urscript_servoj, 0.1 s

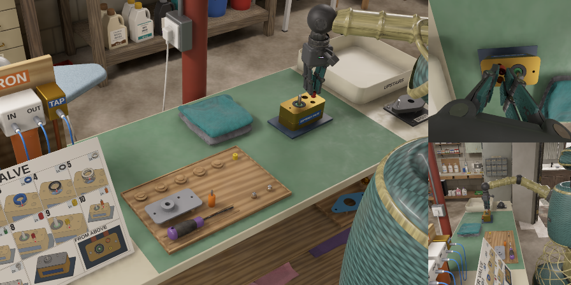R joints 114 63 70 102 101 90 -121, 720 -410 132, -1 0 -100, 37 93 -1, 14. Torso joints 521. Base. Camera -243 816 1043, 61 -52 -60, -63 -77 3
servoj([1.9841, 1.1024, 1.2252, 1.7865, 1.7563, 1.5677, -2.1069])
rq_move(223)
set_torso([0.521])
set_base([0.000, 0.000, 0.0000])

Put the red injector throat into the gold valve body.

servoj([1.9688, 1.1065, 1.2129, 1.7845, 1.7380, 1.5455, -2.1153])
rq_move(230)
set_base([0.000, 0.000, -0.0003])
